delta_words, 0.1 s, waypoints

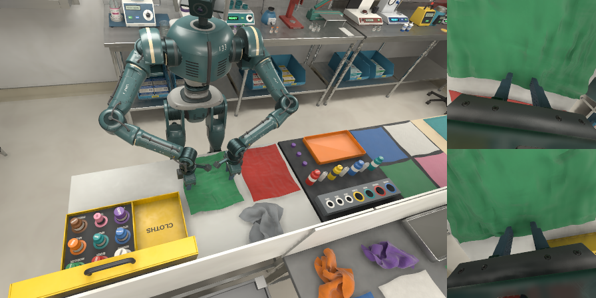R -48 940 540, 0 100 1, 30 1 -95, 37. L 148 940 607, 1 100 1, -29 -1 96, 37. Base. Camera 961, 10 77 63, 99 -13 0

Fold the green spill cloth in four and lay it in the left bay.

R down 4 tipaway 0 L down 4 B500501500
